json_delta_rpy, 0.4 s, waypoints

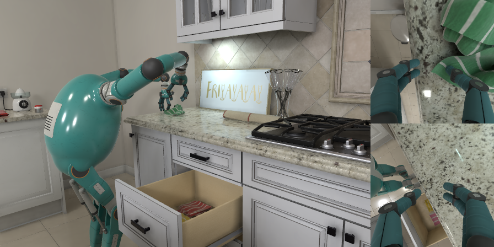R 385 -305 1071, 10 40 -91, 92 -39 -7, 44, tips 0 -31 146, 12 30 147, -12 30 147. L 617 185 933, 0 7 -100, 1 -100 -7, 51, tips 0 35 145, 12 -33 147, -12 -33 147. Base. Camera -569 -1666 1242, 58 79 -19, 80 -60 -3

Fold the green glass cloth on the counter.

{"right": {"position": {"x": 0.3, "y": 0.3, "z": 0.1}, "thumb": {"thumb_x": 0.0, "thumb_y": 0.1, "thumb_z": -0.1}, "index": {"index_x": 0.0, "index_y": -0.3, "index_z": -0.1}, "middle": {"middle_x": 0.0, "middle_y": -0.3, "middle_z": -0.1}}, "left": {"position": {"x": -0.5, "y": 28.2, "z": -3.1}, "rotation": {"roll": -3.3, "pitch": -0.4, "yaw": 0.4}, "grip": 0.39, "thumb": {"thumb_x": 0.0, "thumb_y": -1.2, "thumb_z": 0.0}, "index": {"index_x": 0.0, "index_y": -0.2, "index_z": 0.0}, "middle": {"middle_x": 0.0, "middle_y": -0.2, "middle_z": 0.0}}, "base": {"forward": -0.1, "left": -0.1, "turn_left": 0.0}}
